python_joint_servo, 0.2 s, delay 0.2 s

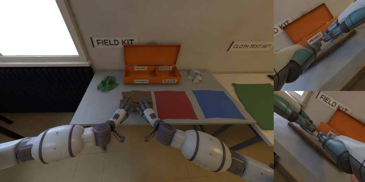R joints 43 47 -62 127 -14 -56 66, 572 -66 794, 39 12 -92, 87 28 40, 35, tips 72 128 91, 38 177 119, 6 189 126. L joints 59 54 -81 128 -16 -58 82, 567 93 796, 38 -12 -92, -88 26 -40, 36, tips 73 -128 92, 37 -178 119, 6 -190 125. Torso joints 483. Base. Head 0 45. Camera 195 0 1449, 71 0 -71, 0 -100 0
right.servo_j([0.747, 0.824, -1.077, 2.209, -0.238, -0.978, 1.145])
right.gripper.move(0.035)
right.move_thumb(0.072, 0.128, 0.091)
right.move_index(0.038, 0.177, 0.119)
right.move_middle(0.006, 0.189, 0.126)
left.servo_j([1.037, 0.950, -1.419, 2.229, -0.280, -1.007, 1.423])
left.gripper.move(0.036)
left.move_thumb(0.073, -0.128, 0.092)
left.move_index(0.037, -0.178, 0.119)
left.move_middle(0.006, -0.190, 0.125)
torso.move(0.483)
base.move(0.000, 0.000, 0.000)
head.move(0.001, 0.786)

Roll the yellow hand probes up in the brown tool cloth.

right.servo_j([0.744, 0.823, -1.076, 2.203, -0.243, -0.973, 1.146])
right.move_thumb(0.072, 0.129, 0.092)
right.move_index(0.038, 0.177, 0.120)
left.servo_j([1.035, 0.947, -1.418, 2.222, -0.283, -1.002, 1.424])
left.move_thumb(0.072, -0.128, 0.092)
left.move_index(0.037, -0.177, 0.120)
